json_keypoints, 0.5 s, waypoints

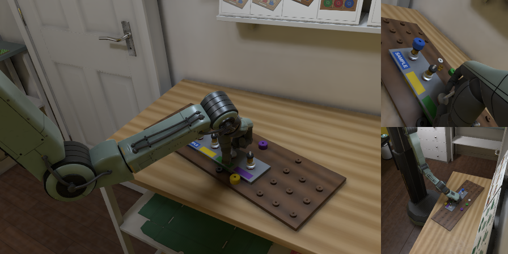R 631 -40 835, 0 0 -100, 87 49 0, 21, tips 22 28 129, 23 83 131, 8 53 88, -13 48 78. Base. Camera 142 -632 1473, 43 70 -57, 80 -58 -12
{"arm": {"points": [630.8, -40.2, 954.7, 613.0, -50.3, 834.7, 648.3, -30.3, 834.7], "thumb": [22.3, 28.3, 129.1], "index": [22.8, 83.3, 130.9], "middle": [8.2, 52.6, 87.9], "ring": [-13.2, 48.3, 78.1]}, "base": [0.0, 0.0, 0.000]}

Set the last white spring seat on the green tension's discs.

{"arm": {"points": [630.8, -40.3, 964.6, 613.2, -50.2, 844.6, 648.2, -30.5, 844.6], "thumb": [22.3, 29.3, 129.1], "index": [22.9, 84.2, 130.8], "middle": [8.2, 52.9, 89.4], "ring": [-13.2, 48.4, 79.8]}}
